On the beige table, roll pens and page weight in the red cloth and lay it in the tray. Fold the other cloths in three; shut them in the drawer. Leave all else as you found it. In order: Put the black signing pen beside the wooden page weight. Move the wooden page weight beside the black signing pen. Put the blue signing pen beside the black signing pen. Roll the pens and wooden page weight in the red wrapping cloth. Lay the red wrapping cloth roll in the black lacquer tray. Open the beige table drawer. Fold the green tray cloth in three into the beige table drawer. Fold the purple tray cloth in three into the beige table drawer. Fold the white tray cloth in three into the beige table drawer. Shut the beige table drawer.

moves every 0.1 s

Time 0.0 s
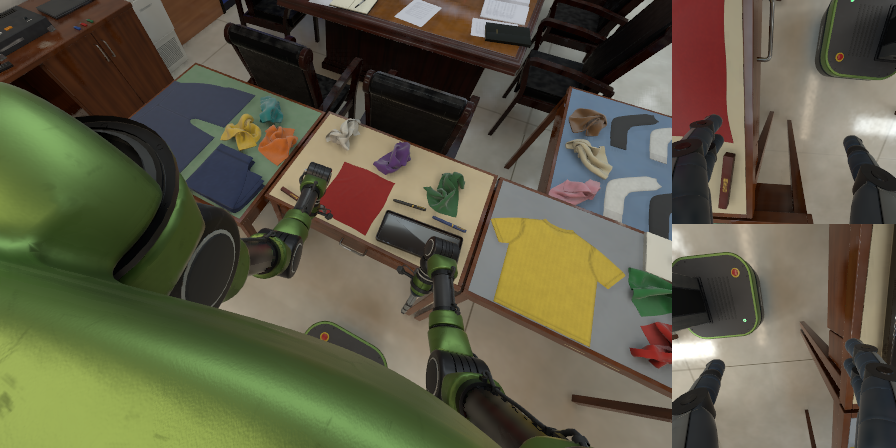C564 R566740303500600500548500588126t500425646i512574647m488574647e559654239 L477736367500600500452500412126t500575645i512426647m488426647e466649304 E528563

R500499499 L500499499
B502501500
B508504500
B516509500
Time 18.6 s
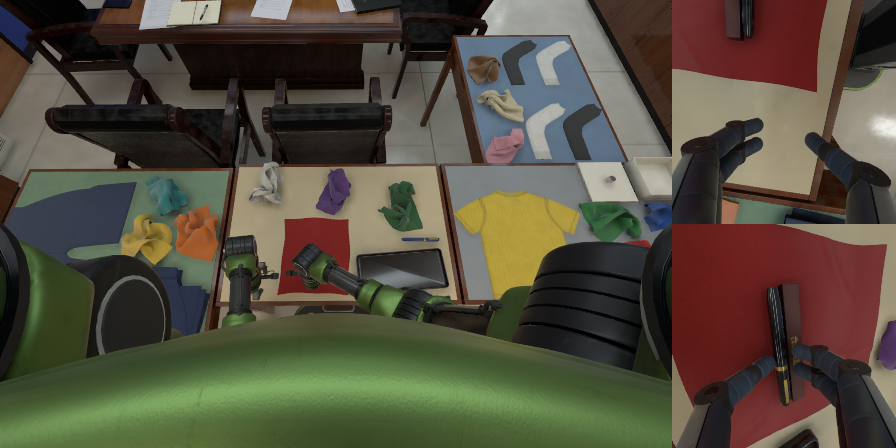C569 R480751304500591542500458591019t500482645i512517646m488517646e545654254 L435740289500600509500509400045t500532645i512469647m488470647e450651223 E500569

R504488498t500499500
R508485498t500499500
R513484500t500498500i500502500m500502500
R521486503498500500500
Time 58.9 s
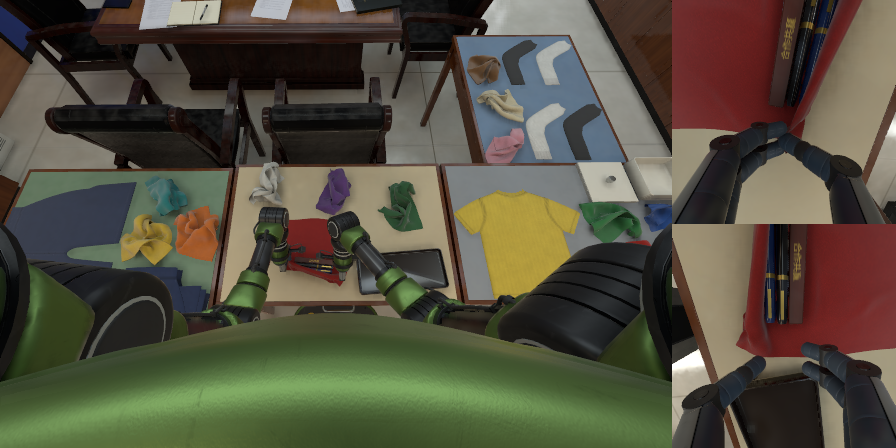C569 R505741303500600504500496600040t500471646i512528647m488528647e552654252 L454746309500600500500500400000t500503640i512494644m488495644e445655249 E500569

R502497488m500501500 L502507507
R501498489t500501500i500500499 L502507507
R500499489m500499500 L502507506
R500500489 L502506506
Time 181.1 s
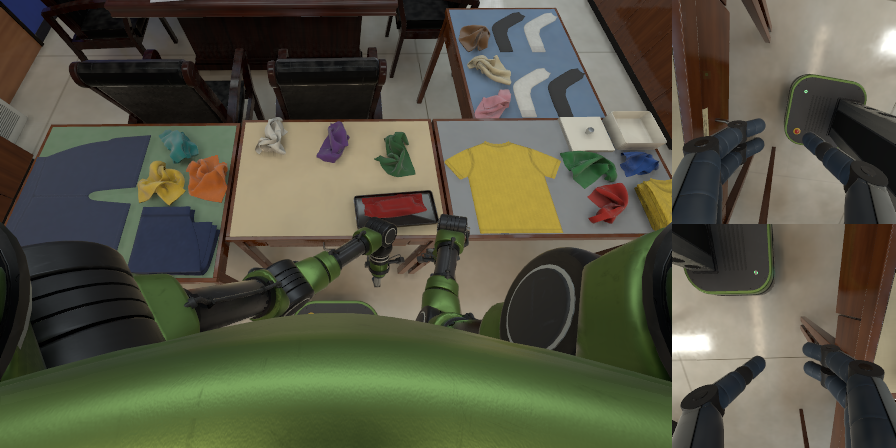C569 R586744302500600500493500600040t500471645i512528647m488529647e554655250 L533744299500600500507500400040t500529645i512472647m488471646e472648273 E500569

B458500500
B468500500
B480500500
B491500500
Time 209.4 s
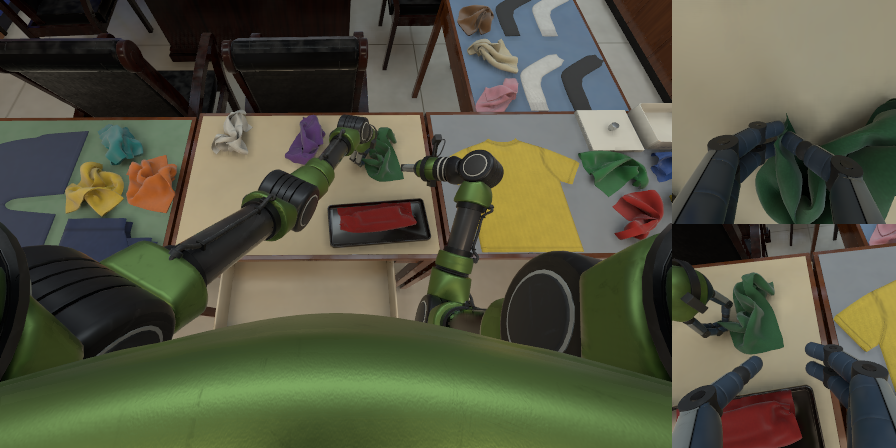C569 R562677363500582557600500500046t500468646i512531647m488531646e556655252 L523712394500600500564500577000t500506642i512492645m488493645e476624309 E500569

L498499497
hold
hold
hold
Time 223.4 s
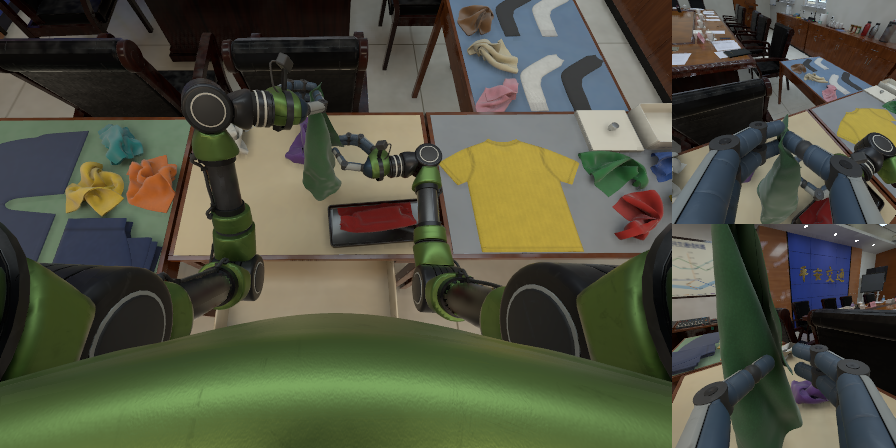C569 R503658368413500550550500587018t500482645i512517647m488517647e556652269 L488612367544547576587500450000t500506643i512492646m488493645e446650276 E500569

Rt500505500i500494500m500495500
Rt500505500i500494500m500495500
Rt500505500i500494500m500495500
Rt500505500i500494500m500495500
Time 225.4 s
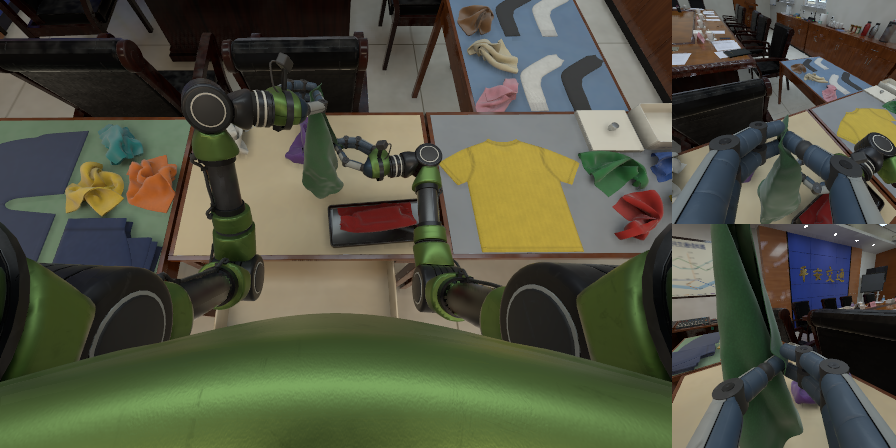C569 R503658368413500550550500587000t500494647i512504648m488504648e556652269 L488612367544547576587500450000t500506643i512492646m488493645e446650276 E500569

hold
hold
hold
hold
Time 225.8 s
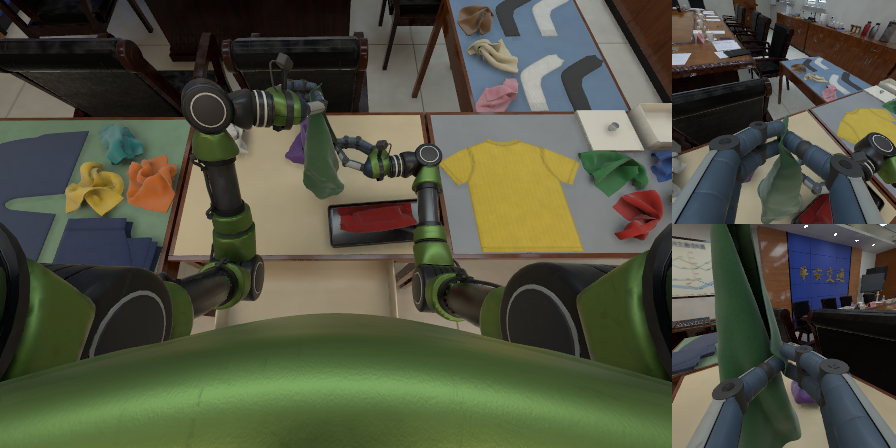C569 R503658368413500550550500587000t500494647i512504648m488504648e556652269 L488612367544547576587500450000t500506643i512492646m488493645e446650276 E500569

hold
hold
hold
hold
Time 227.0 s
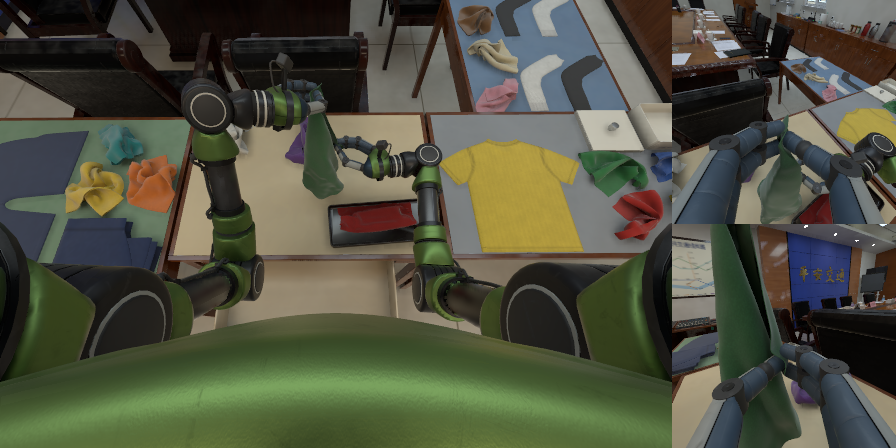C569 R503658368413500550550500587000t500494647i512504648m488504648e556652269 L488612367544547576587500450000t500506643i512492646m488493645e446650276 E500569

hold
hold
R506496498503503495500 L498500498
R512493497505506489500 L495501498501499501500
R517490497506509485500 L493502498
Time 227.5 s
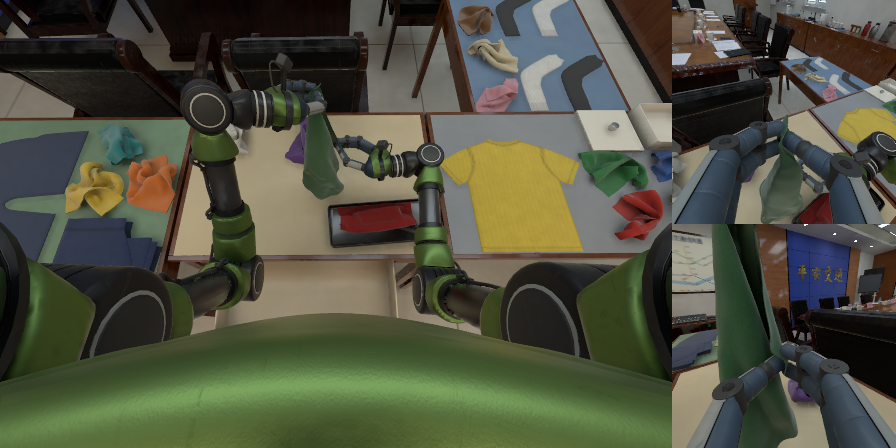C569 R505657368415503552552496585000t500494647i512504648m488504648e556652267 L488612366544547577587500450000t500506643i512492646m488493645e446650275 E500569

R517489496506510484500 L492502498501498502500
R516488497506510483500 L492502498
R515488497507510483500 L492502498501499502500
R515486498507510483500 L492503498501499502500
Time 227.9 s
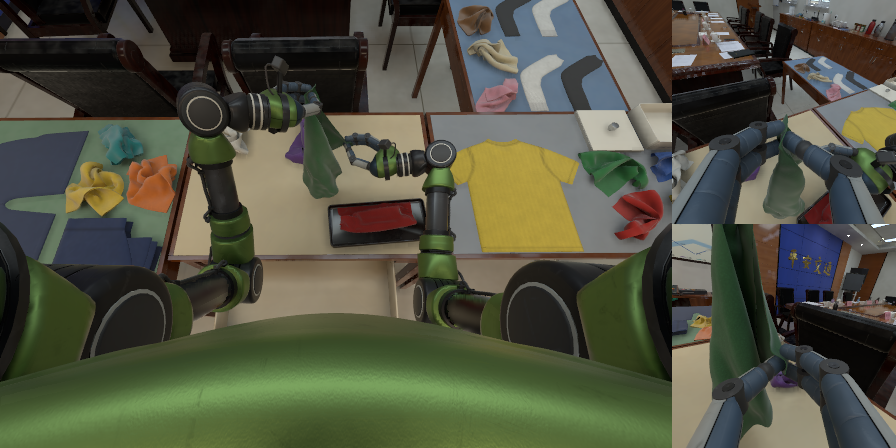C569 R510654368423515562559479578000t500494647i512504648m488504647e556654262 L485613366542547578587502452000t500506643i512492646m488493645e445651274 E500569

R514485497507510483500 L492503498501499502500
R513483497507510483500 L492503498501498502500
R512483496506510483500 L492502498501498502500
R511482497506510483500 L492502498
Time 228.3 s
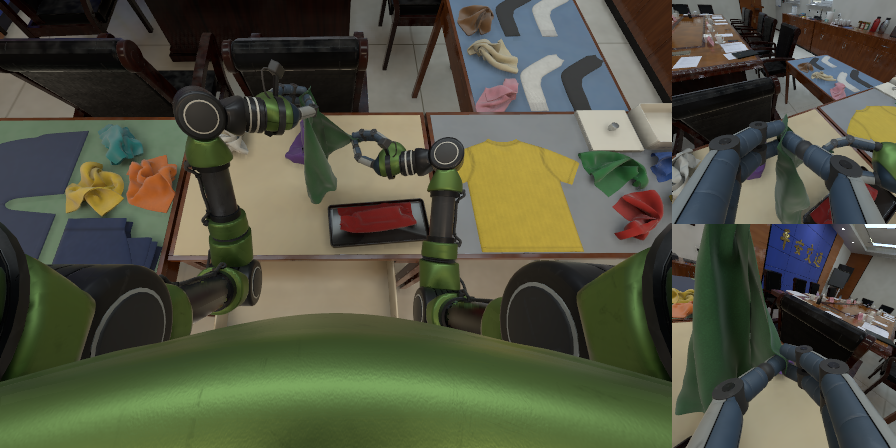C569 R515650367434524571561462569000t500494647i512504648m488504647e556654257 L482614366539547579588505453000t500506643i512492646m488493645e445651273 E500569

R510481497507510483500 L492502498501499502500
R509480497507510483500 L492502498501499502500
R508479497507510483500 L492502498501499503500
R507478497507510483500 L492502498
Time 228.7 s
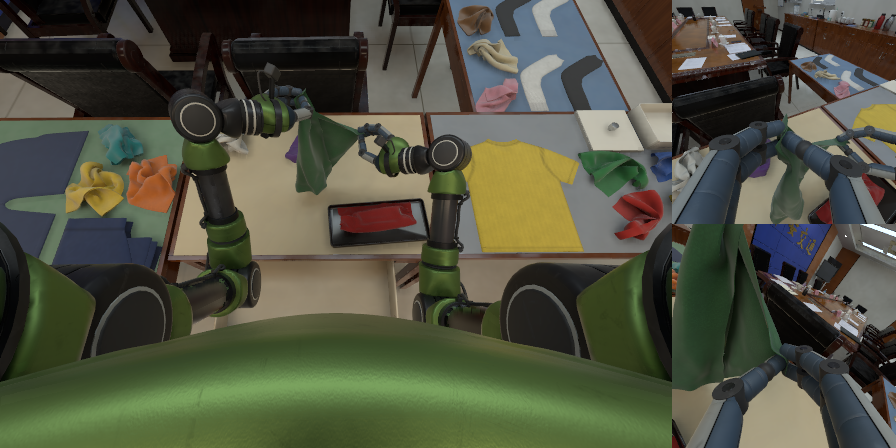C569 R518644367448530580559445559000t500494647i512504648m488504647e555654254 L480615366538547580589507454000t500506643i512492646m488493645e444651272 E500569

R505477497507510483500 L492502498501498502500
R504477497506510483500 L492502498501498502500
R503476497506510483500 L492502498
R502476497507510484500 L492502498501499502500
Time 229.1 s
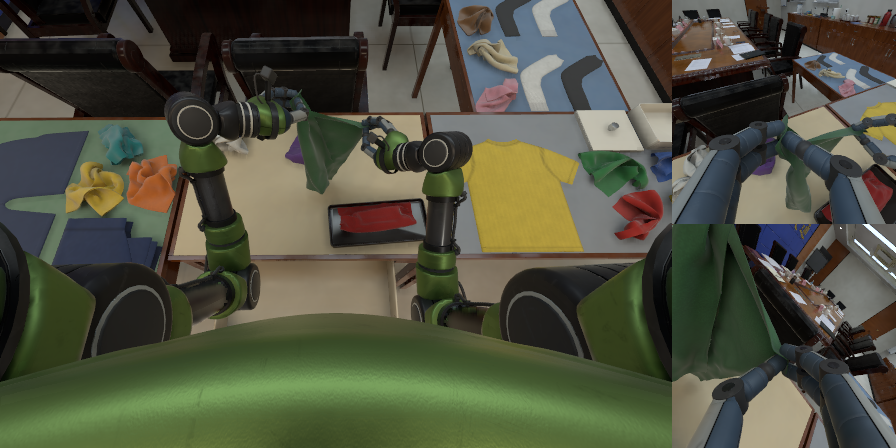C569 R520636366464532587553430548000t500494647i512504648m488504647e555654255 L477616366535547581589510456000t500506643i512492646m488493645e444652271 E500569

R501476497507509484500 L492503498501499502500
R499475497507509483500 L492503498501499502500
R498475497507510483500 L492502498501499502500
R496475497506510483500 L492502499501499502500
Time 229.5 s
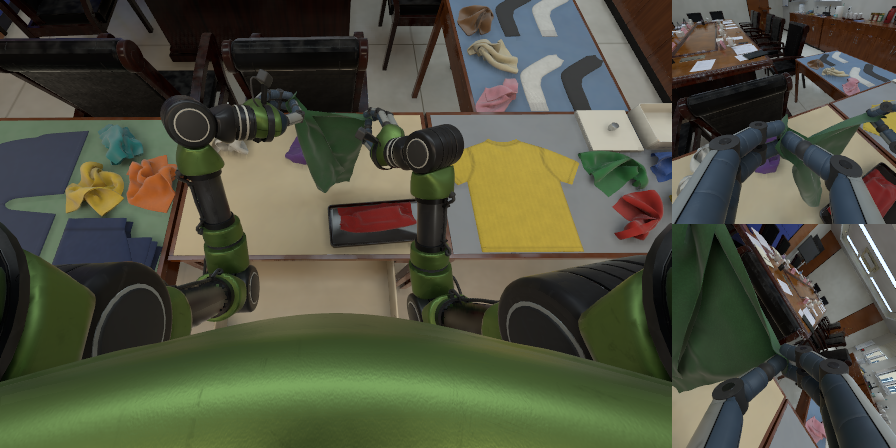C569 R521629366479531593543418537000t500494647i512504648m488503647e553654257 L475617366533547582589512457000t500506643i512492646m488493645e443652269 E500569

R495474497507510483500 L492502498501498502500
R494474497506510483500 L492502498
R493475497506510484500 L492502498500499502500
R495482497505507489500 L494502498500499502500
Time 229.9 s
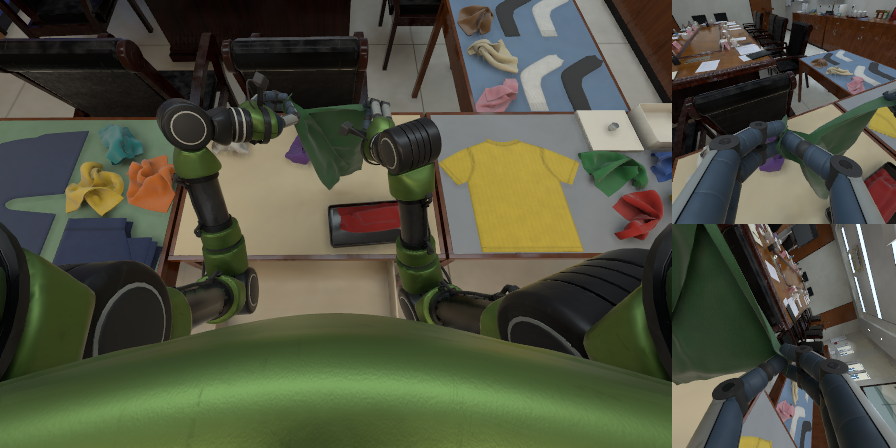C569 R519620366495526596530408527000t500494647i512504648m488503647e549653263 L472618365531547583590514458000t500506643i512492646m488494645e443652268 E500569

R497490498503504494500 Lt500493497
L499500499
hold
hold
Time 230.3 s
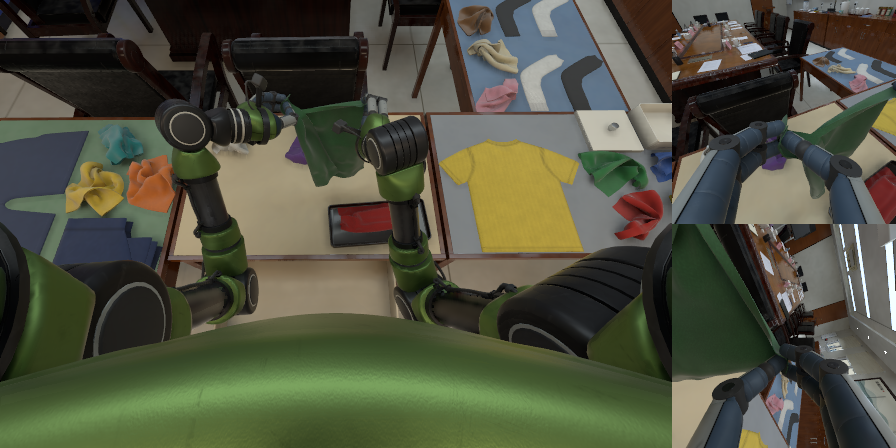C569 R519618365500524597526406523000t500494647i512504648m488503647e547653264 L471618365530547583590515459000t500506643i512492646m488494645e443652268 E500569

hold
hold
hold
hold
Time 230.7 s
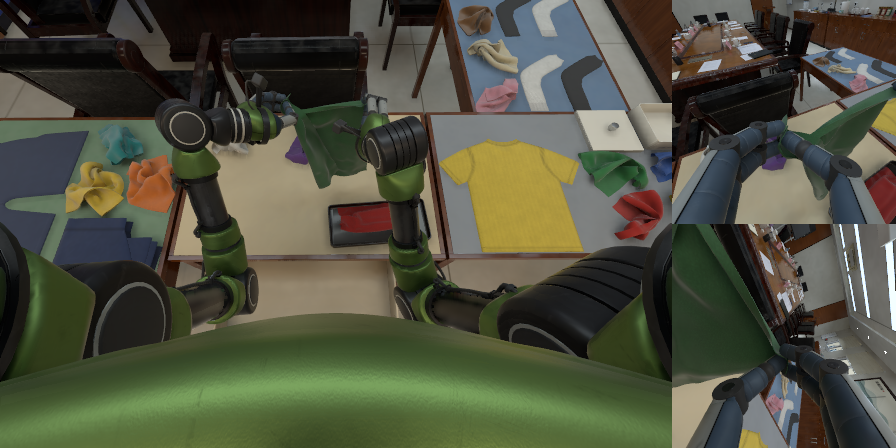C569 R519618365500524597526406523000t500494647i512504648m488503647e547653264 L471618365530547583590515459000t500506643i512492646m488494645e443652268 E500569

hold
hold
hold
hold
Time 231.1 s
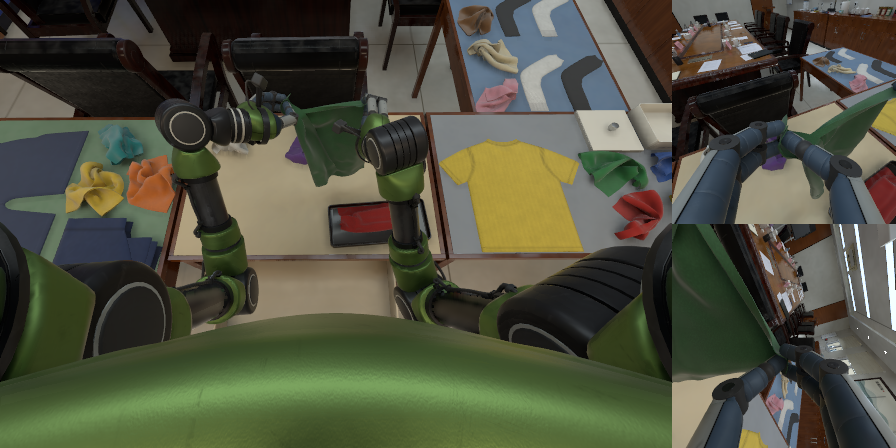C569 R519618365500524597526406523000t500494647i512504648m488503647e547653264 L471618365530547583590515459000t500506643i512492646m488494645e443652268 E500569

hold
hold
hold
hold
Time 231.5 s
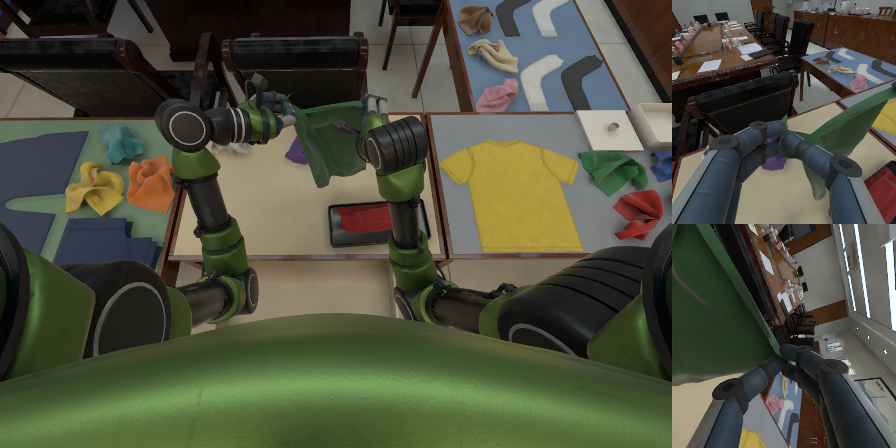C569 R519618365500524597526406523000t500494647i512504648m488503647e547653264 L471618365530547583590515459000t500506643i512492646m488494645e443652268 E500569

hold
hold
hold
Li500506497
Lt500501500i500500499m500499500
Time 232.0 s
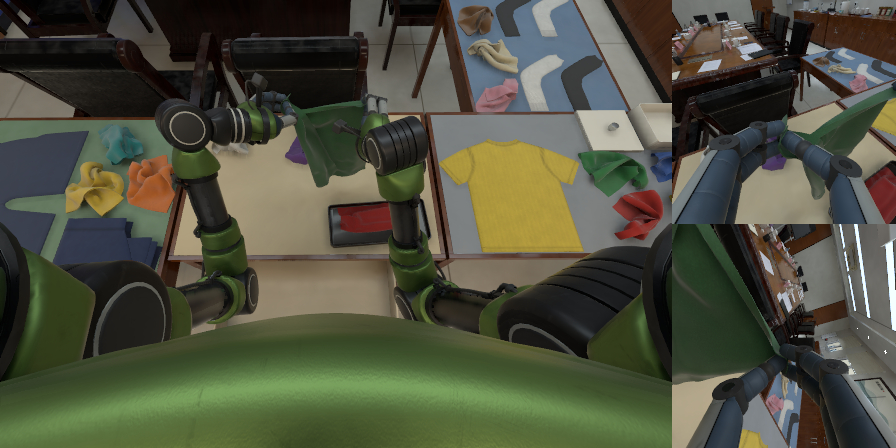C569 R519618365500524597526406523000t500494647i512504648m488503647e547653264 L471618365530547583590515459000t500506643i512492646m488494645e443652268 E500569

Lt500512502i500490501m500489501
Lt500518502i500485501m500484501
Lt500516502m500486501
hold
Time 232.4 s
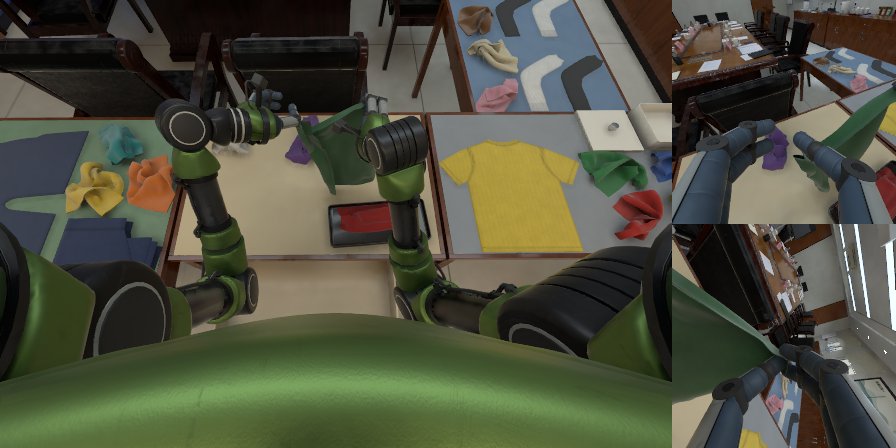C569 R519618365500524597526406523000t500494647i512504648m488503647e547653264 L471618365530547583590515459024t500521645i512480646m488480646e443652268 E500569

hold
hold
L497501498t500506500i500494500m500494500
L488505494t500507500i500493500m500493500
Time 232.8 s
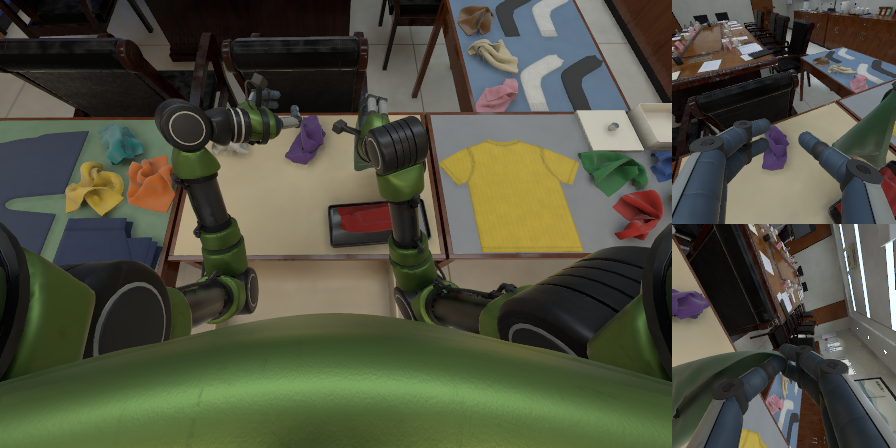C569 R519618365500524597526406523000t500494646i512504648m488503647e547653264 L471618365530547583590515459032t500526645i512476647m488476646e443652268 E500569

R500498499500499500500 L478510491
R497496500500497500500 L473515488
R494494501500494500500 L474520487501502499500
R491492501500492500500 L481526487502505496500
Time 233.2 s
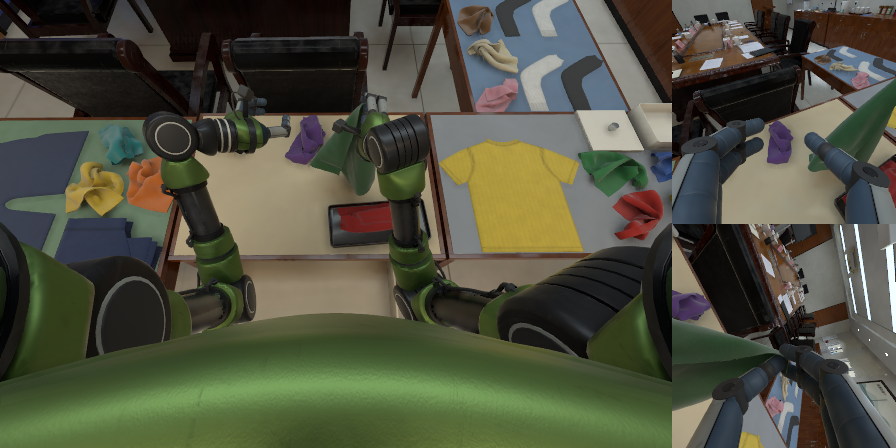C569 R518617366497524597525406524000t500494647i512504648m488503647e547653265 L463622362531547583590515458043t500531645i512471647m488471646e442653262 E500569

R491492502500491500500 L488532488504509493500
R491492502500491500500 L494536487505511491500
R491492503500492500500 L498539487506513490500
R490492502500491500500 L500541487506513490500
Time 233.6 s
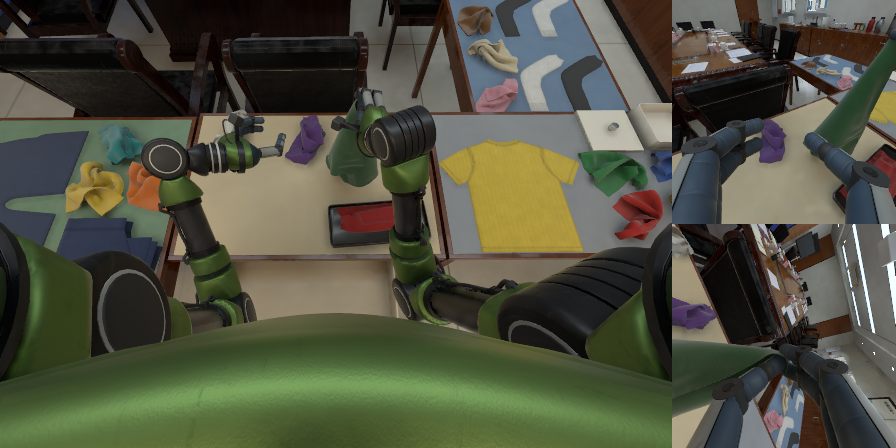C569 R514615367488525596523406527000t500494647i512504648m488503647e546652268 L460634359544540581585510449044t500531645i512470647m488470646e443655252 E500569

R490491502501491500500 L501542487506513490500
R491492502501491500500 L501542487505513490500
R491492503500491500500 L502542486505513491500
R491492503500491500500 L502542487505513491500
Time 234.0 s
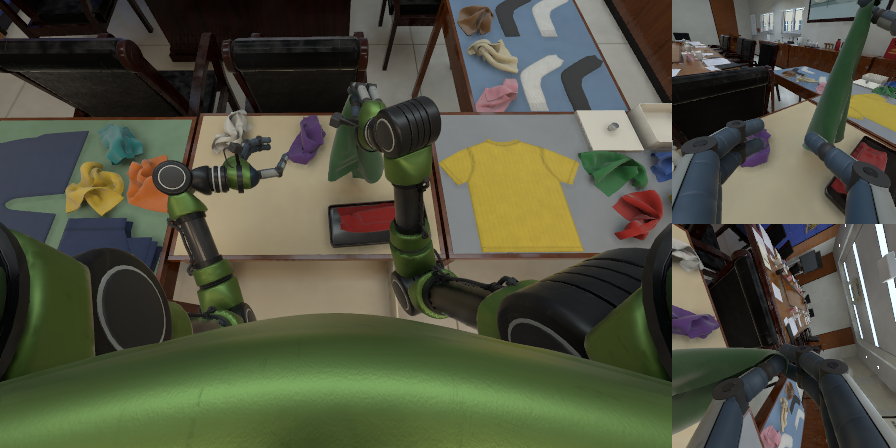C569 R511612368478524595520406528000t500494647i512504648m488503647e546651271 L461647355560529575577504437044t500531645i512470647m488470646e445655247 E500569

R491492503500491500500 L502542487506514491500
R490492502500491500500 L502542487506514490500
R491492502500492500500 L502538488505512491500
L502526491503508494500
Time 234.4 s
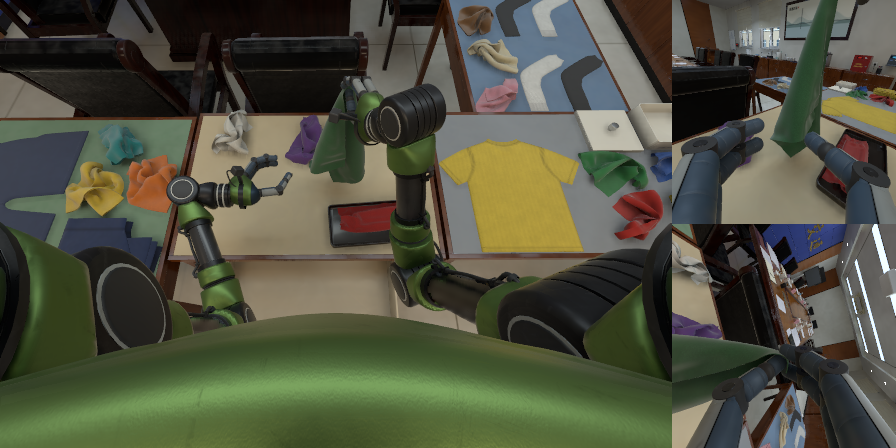C569 R507610369469524592517406530000t500494646i512504648m488503647e545650275 L462661350573516566567501426044t500531645i512470647m488470646e445655248 E500569

L501513495
hold
hold
hold
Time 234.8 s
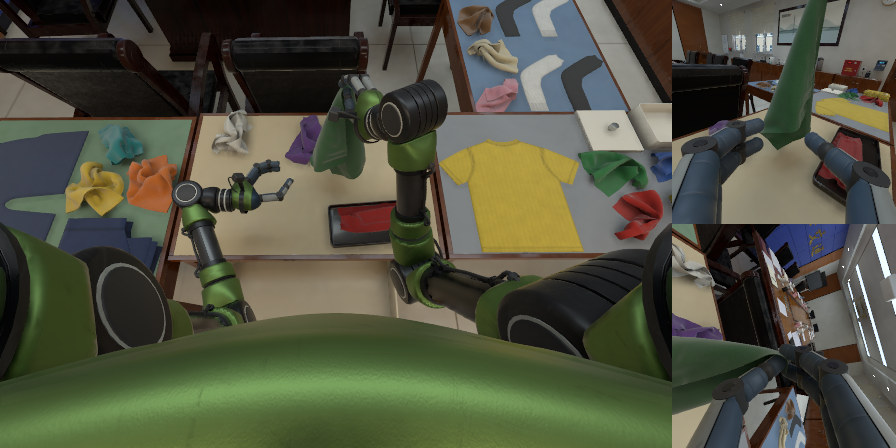C569 R507609369467524591516406531000t500494646i512504648m488503647e545649276 L462664349576514564565500424044t500531645i512470647m488470646e444655248 E500569

hold
hold
hold
hold
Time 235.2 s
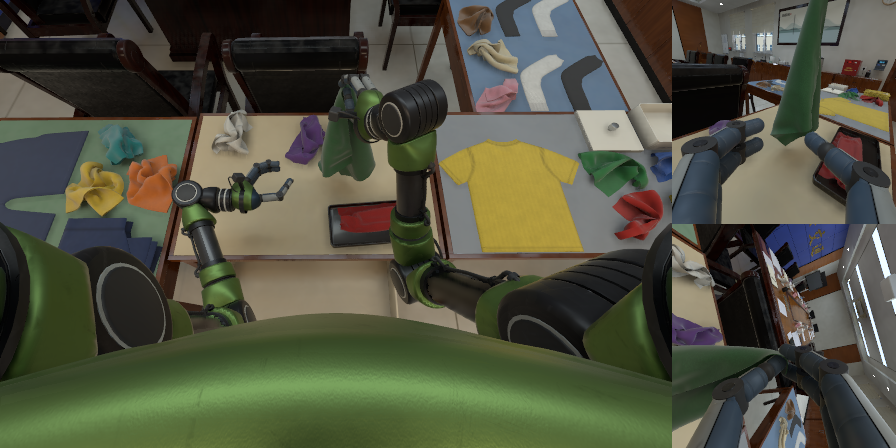C569 R507609369467524591516406531000t500494646i512504648m488503647e545649276 L462664349576514564565500424044t500531645i512470647m488470646e444655248 E500569

L501500499
hold
hold
hold
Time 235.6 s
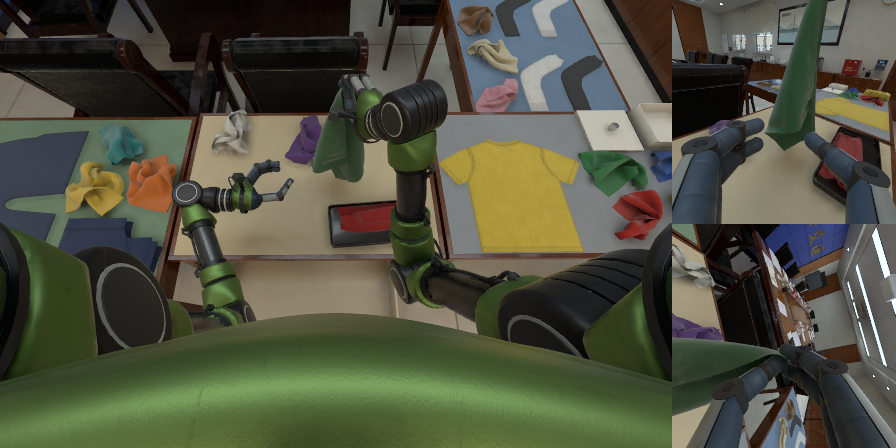C569 R507609369467524591516406531000t500494646i512504648m488503647e545649276 L462665349576514564565500424044t500531645i512470647m488470646e444655248 E500569

hold
hold
hold
hold
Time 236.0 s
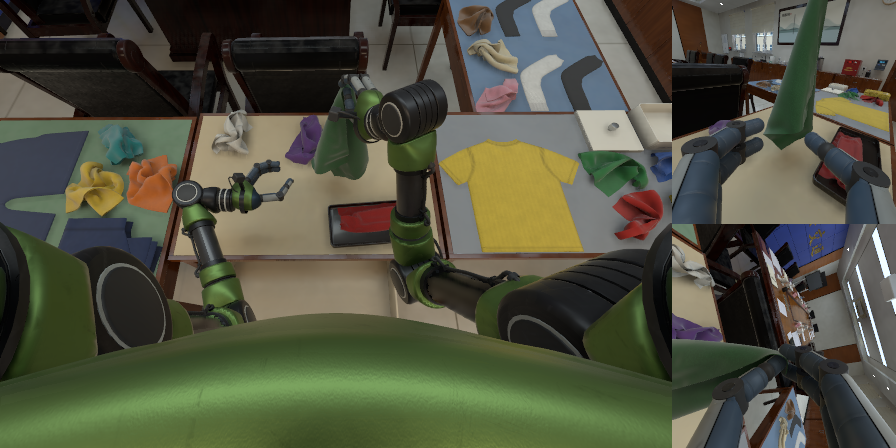C569 R507609369467524591516406531000t500494646i512504648m488503647e545649276 L462665349576514564565500424044t500531645i512470647m488470646e444655248 E500569

hold
hold
hold
hold
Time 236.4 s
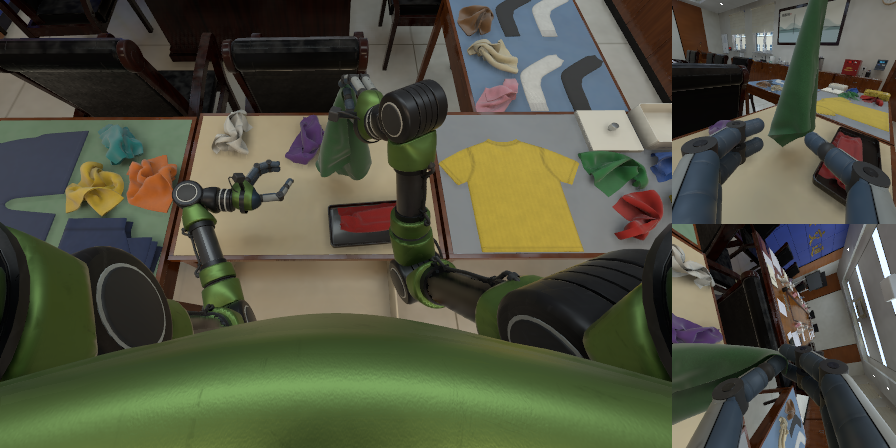C569 R507609369467524591516406531000t500494646i512504648m488503647e545649276 L462665349576514564565500424044t500531645i512470647m488470646e444655248 E500569

hold
hold
hold
hold
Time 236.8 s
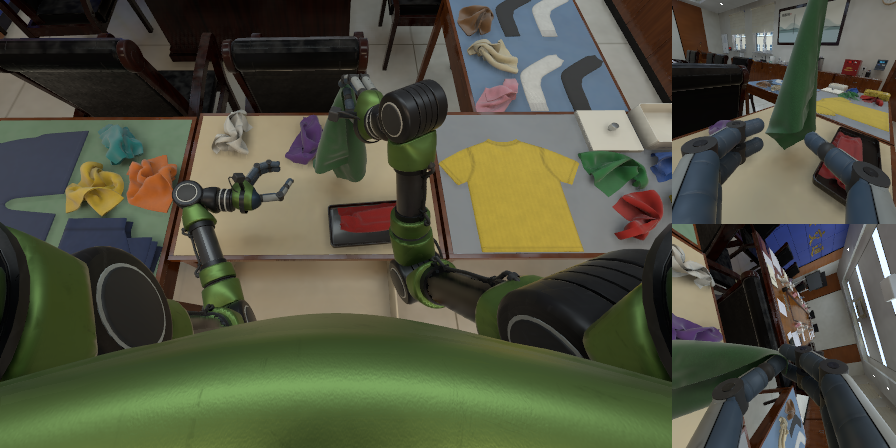C569 R507609369467524591516406531000t500494646i512504648m488503647e545649276 L462665349576514564565500424044t500531645i512470647m488470646e444655248 E500569

hold
hold
hold
hold
